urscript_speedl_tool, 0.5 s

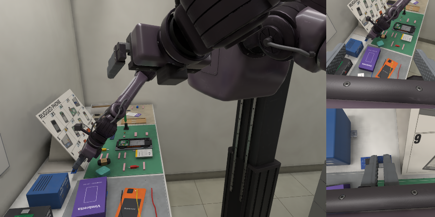R -356 506 730, -64 77 -9, -12 1 99, 8. L -33 68 384, -44 45 78, 89 13 43, 110. Base. Camera 562, 0 34 94, 100 0 0

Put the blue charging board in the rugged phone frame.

speedl(in_tool([-0.138, 0.090, -0.155, -0.01, -0.02, 0.04]), a=5) # right
rq_move(235) # right
speedl(in_tool([0.001, 0.001, 0.000, 0.00, 0.00, 0.00]), a=5) # left
rq_move(0) # left
set_base([0.000, 0.000, 0.000])
